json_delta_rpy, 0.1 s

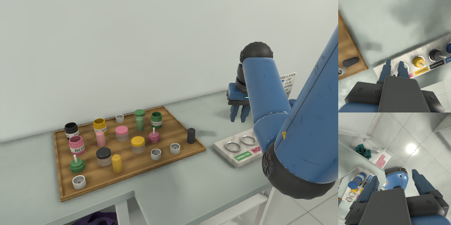R 637 -213 205, 0 0 -100, -17 -99 0, 94. L 529 215 97, 25 0 -97, 0 -100 0, 23. Base. Camera -103 397 475, 86 6 -51, 8 -100 1

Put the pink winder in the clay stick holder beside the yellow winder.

{"left": {"position": {"x": -2.1, "y": 23.4, "z": 1.0}, "rotation": {"roll": 0.3, "pitch": 0.2, "yaw": 3.3}}}
